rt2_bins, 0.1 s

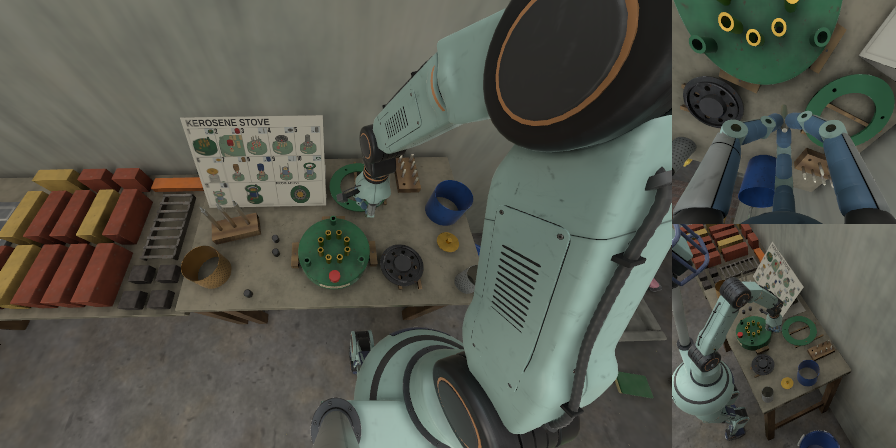R 401 117 153, 1 -1 -100, 100 -2 1, 4, tips 0 -10 146, 9 5 146, -9 5 146. Base. Head 0 62. Camera 35 210 747, 46 0 -89, 0 -100 0

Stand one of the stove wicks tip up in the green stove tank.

0 114 140 131 128 128 128 255 128 128 128 128 128 128 128 128 128 128 128 128 128 128
